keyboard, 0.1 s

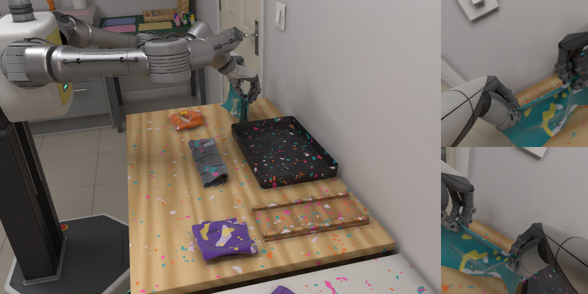R 68 526 1282, 3 98 17, 97 -7 22, 1, tips 18 46 132, 24 63 134, 6 64 134, -11 61 132. L 39 523 1428, 10 98 -16, -97 7 -22, 0, tips 18 -45 133, 24 -61 135, 7 -61 134, -11 -57 131. Base. Camera 1427, -2 49 87, 100 4 0

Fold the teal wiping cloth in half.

R> d6 r9 w2 x1 L> d6 r9 w2
